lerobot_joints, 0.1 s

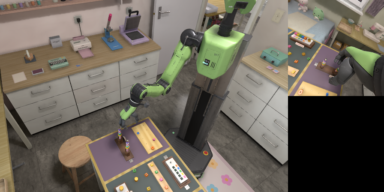R joints 27 7 98 -100 27, 563 -214 1021, -14 19 -97, 88 -43 -21, 55, tips 15 11 125, 24 81 125, 6 81 125, -10 40 66. Torso joints 832. Base. Camera 1085 235 1925, -58 -42 -70, -62 79 5
{"j1.pos": 26.8, "j2.pos": 6.7, "j3.pos": 98.0, "j4.pos": -100.1, "j5.pos": 27.1, "grip.pos": 57, "thumb_x.pos": 15.0, "thumb_y.pos": 11.5, "thumb_z.pos": 124.6, "index_x.pos": 24.1, "index_y.pos": 81.4, "index_z.pos": 125.1, "middle_x.pos": 6.0, "middle_y.pos": 81.4, "middle_z.pos": 125.1, "ring_x.pos": -10.2, "ring_y.pos": 40.0, "ring_z.pos": 65.9, "t1.pos": 832.4, "forward.pos": 0.0, "left.pos": 0.0, "turn_left.pos": 0.0}

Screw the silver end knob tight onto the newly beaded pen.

{"done": true}
